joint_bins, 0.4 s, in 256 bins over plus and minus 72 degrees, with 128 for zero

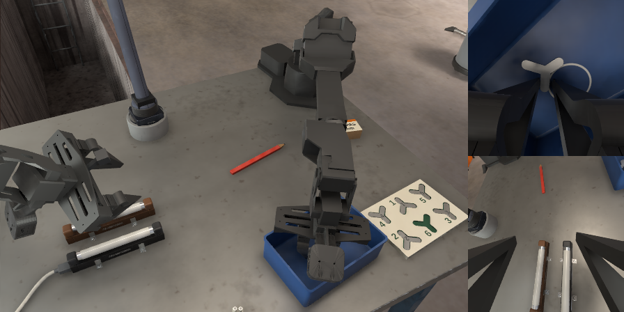R joints 32 4 109 50 66 106, 313 -142 168, -24 68 -70, 96 4 -29, 66. L joints 38 55 41 1 83 -3, 512 108 16, -1 -2 -100, 65 76 -2, 14. Camera 740 -198 598, -62 38 -69, 52 85 0

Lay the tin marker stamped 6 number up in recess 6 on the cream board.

128 128 128 128 128 128 255 128 128 128 128 128 128 20
